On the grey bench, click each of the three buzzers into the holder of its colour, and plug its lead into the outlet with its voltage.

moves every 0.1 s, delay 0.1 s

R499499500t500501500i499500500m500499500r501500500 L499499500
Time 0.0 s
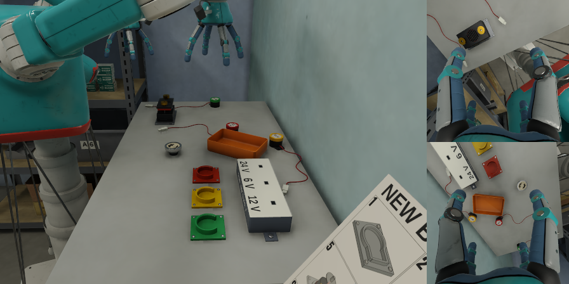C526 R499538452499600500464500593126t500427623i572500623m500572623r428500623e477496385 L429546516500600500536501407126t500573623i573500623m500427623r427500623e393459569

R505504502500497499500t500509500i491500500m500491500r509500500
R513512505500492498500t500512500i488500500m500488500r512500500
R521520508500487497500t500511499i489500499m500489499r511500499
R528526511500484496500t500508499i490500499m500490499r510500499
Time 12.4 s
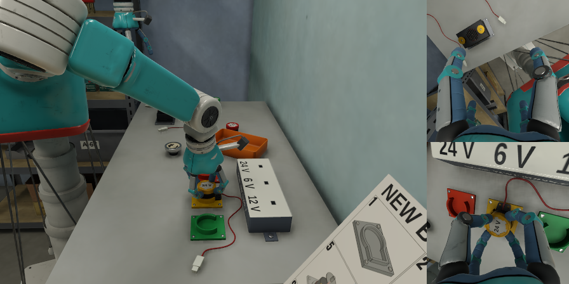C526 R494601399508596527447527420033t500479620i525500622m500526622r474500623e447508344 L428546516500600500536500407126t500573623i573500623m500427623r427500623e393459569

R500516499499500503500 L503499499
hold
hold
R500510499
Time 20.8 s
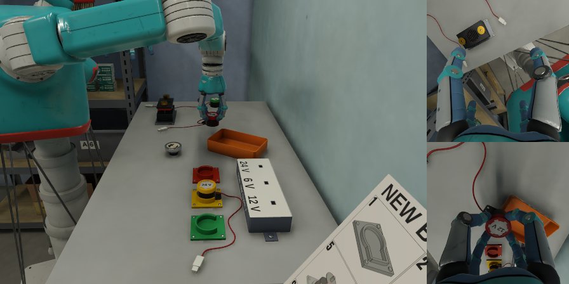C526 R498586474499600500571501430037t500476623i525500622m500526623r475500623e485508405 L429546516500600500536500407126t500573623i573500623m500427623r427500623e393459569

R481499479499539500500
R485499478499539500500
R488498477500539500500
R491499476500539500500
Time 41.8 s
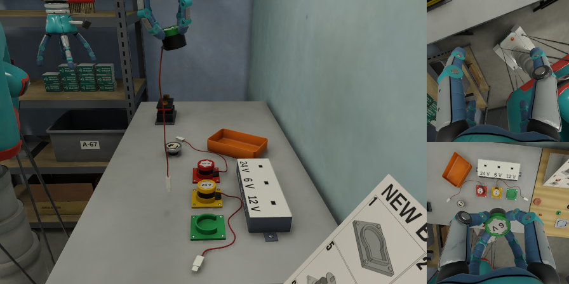C526 R477516394521598504441516421037t500474622i525500622m500525623r475500622e436488331 L390546485500600500549501413126t500573623i573500623m500427623r427500623e348459532

R468521506498495503500
R469524504499497503500
R475525501500500503500
R487528497501506504500
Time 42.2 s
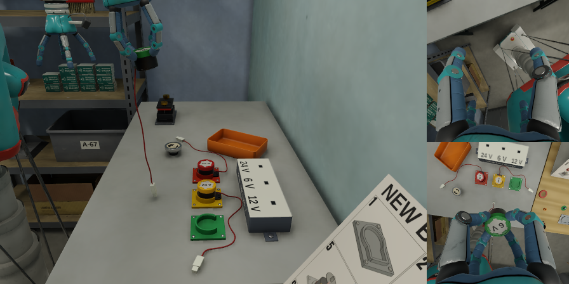C526 R466525396518598503445513417037t500474622i525500622m500525623r475500622e434490328 L390546485500600500549501413126t500573623i573500623m500427623r427500623e347459532

R498531493501511504500
R509529489502514504500
R516527487502516504500
R521526486502518504500
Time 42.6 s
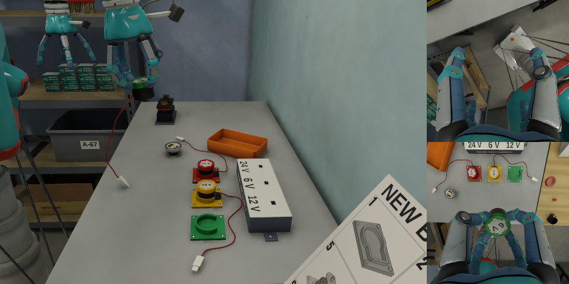C526 R464538393513599503433511426037t500474622i525500622m500525623r475500622e433494324 L390546485500600500549500413126t500573623i573500623m500427623r427500623e348459532

R525526487502520503500
R526527486502523503500
R526529484501526503500
R526530484502530503500e505503503
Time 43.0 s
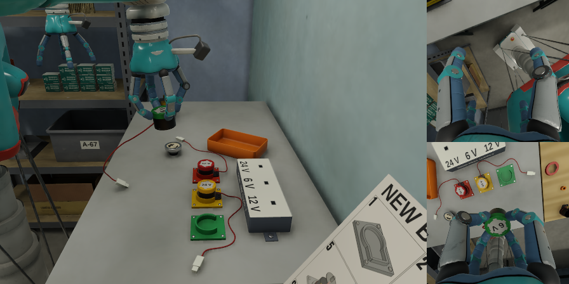C526 R475552386507600502411507456037t500474622i525500622m500525623r475500622e434497323 L390546485500600500549500413126t500573623i573500623m500427623r427500623e348459532

R525531485502534503500
R522529487502537503500
R517527488501538503500
R514523490501539502500
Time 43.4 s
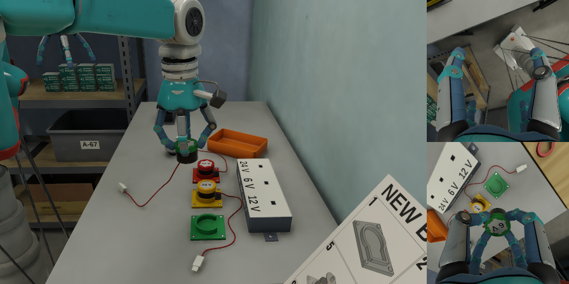C526 R486566380503600502400503507037t500474622i525500622m500525623r475500622e437499325 L390546485500600500549500413126t500573623i573500623m500427623r427500623e348459532

R511521493501538501500
R509521494501538501500
R507520494501538501500i468499481m500468482r532499481
R507521494501539501500e506502506
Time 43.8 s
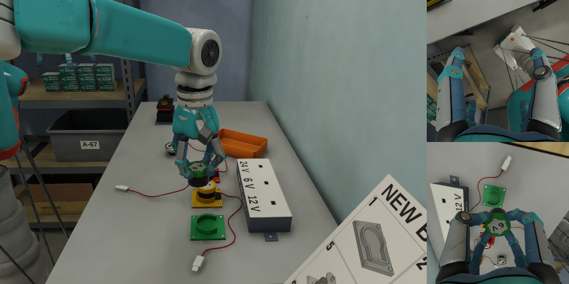C526 R491576376501600501421500561037t500474622i525500622m500525623r475500622e440502327 L390546485500600500549500413126t500573623i573500623m500427623r427500623e348459532

R506523495500537501500
R506528496500533501500
R504532496500526501500
R502527497500514501500
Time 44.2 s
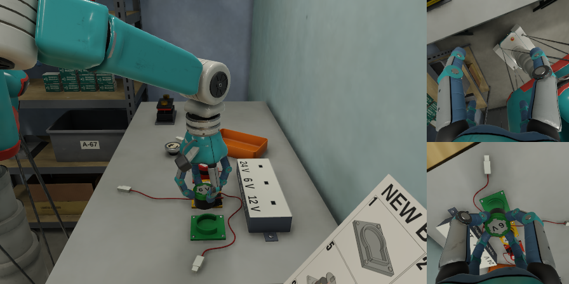C526 R493588374500600501462499593037t500474622i525500622m500525623r475500622e443504330 L390546485500600500549500413126t500573623i573500623m500427623r427500623e348459532

R500519499500504500500
R499509501
R499502500
hold
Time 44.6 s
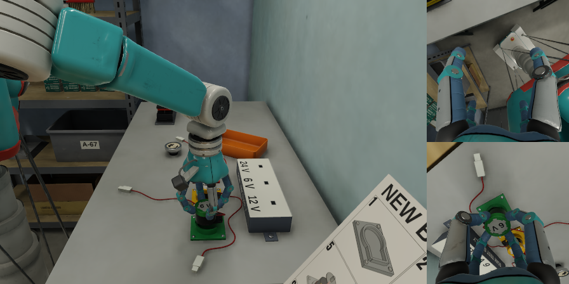C526 R494596374500600501469499595037t500474622i525500622m500525623r475500622e446507332 L390546485500600500549500413126t500573623i573500623m500427623r427500623e348459532

hold
R502504502501501499500
R504509504502502499500
R503510503
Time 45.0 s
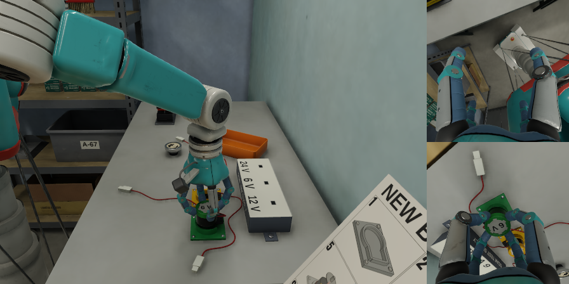C526 R494598374501600502470498595037t500474622i525500622m500525623r475500622e446507332 L390546485500600500549500413126t500573623i573500623m500427623r427500623e348459532

R501507501
R500503500
hold
hold
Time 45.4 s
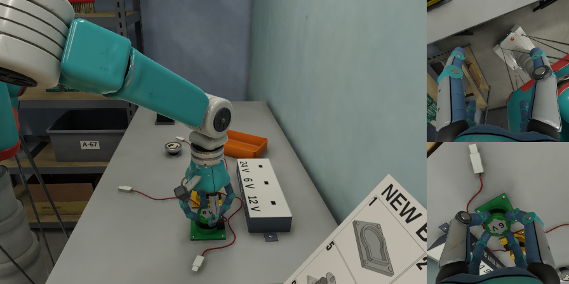C526 R495601374501600502471498596037t500474622i525500622m500525623r475500622e447509333 L390546485500600500549501413126t500573623i573500623m500427623r427500623e348459532

R500505501
R500511501
R500513500
R501516501m500467481
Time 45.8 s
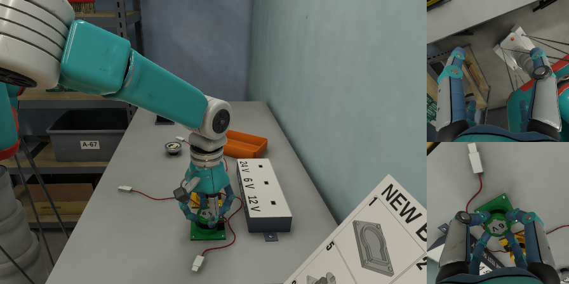C526 R495601375501600502471498596037t500474622i525500622m500525622r475500622e448510334 L389546485500600500549500413126t500573623i573500623m500427623r427500623e348459532

R501517501
R500516500
hold
hold
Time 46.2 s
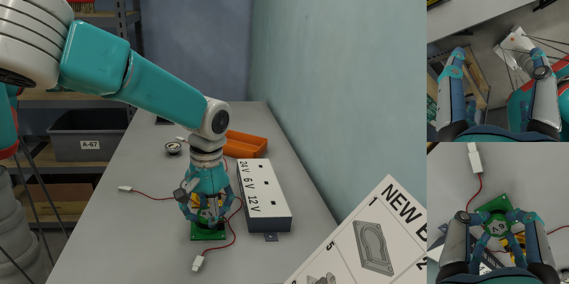C526 R495602375502600502471498596037t500474622i526500621m500525622r475500622e448510334 L389546485500600500549500413126t500573623i573500623m500427623r427500623e348459532

hold
R500510500
R500504500
R500500500
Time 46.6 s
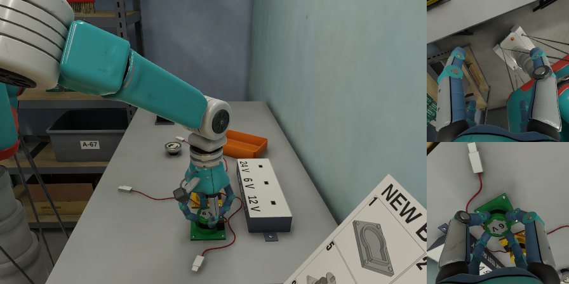C526 R495602375502600502471498596037t500474622i526500621m500525622r475500622e448510334 L389546485500600500549500413126t500573623i573500623m500427623r427500623e348459532

R500496500
hold
hold
hold
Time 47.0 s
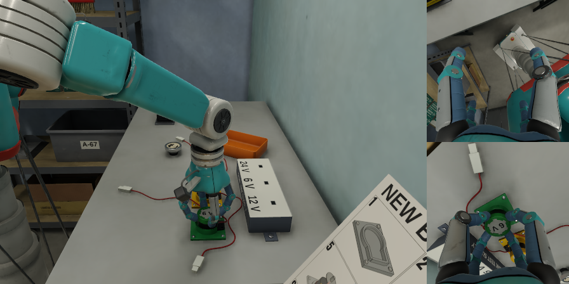C526 R495601375501600502471498596037t500474622i526500622m500525623r475500622e447510333 L390546485500600500549501413126t500573623i573500623m500427623r427500623e348459532

R500496500t500512495i483500493m500482492r517500492
Rt500500499i499500500m500499500r501500500
Rt500499500i501500500m500501500r499500500
R500496500t500498500i502500500m500502500r498500500
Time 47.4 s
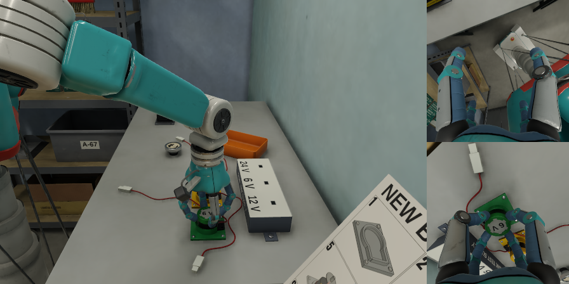C526 R495601375501600502471498596041t500472622i527500622m500526623r473500623e447509333 L390546485500600500549500413126t500573623i573500623m500427623r427500623e348459532

Rt500497500i503500500m500503500r497500500
Rt500493500i506500500m500509500r492500500
R499499500t500493501i507500500
R499496500i505500500r494500500
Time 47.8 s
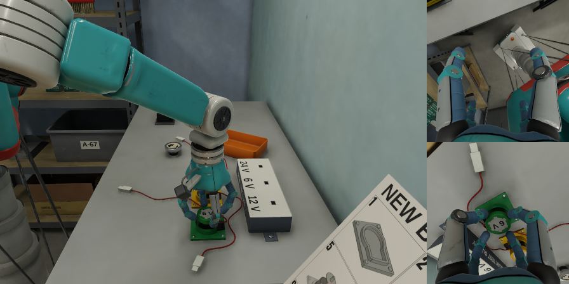C526 R495600375501600503471498596052t500467622i532500623m500532623r468500623e447509333 L390546485500600500549500413126t500573623i573500623m500427623r427500623e348459532

R499487499
R499479498498502501500
R500477496493509503500
R501480493488516505500e507491514
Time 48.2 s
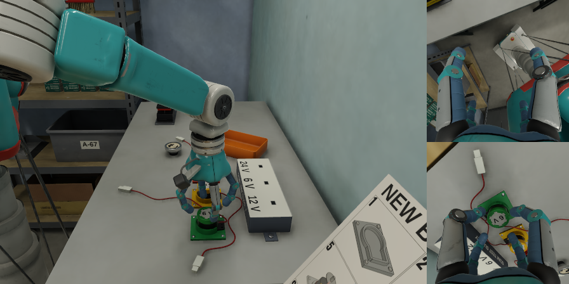C526 R495595374500600502472499596059t500464623i536500623m500536623r464500623e446508332 L390546485500600500549501413126t500573623i573500623m500427623r427500623e348459532

R502489491483521506500
R503496490479525506500
R502500489477526505500
R502500490477525502500
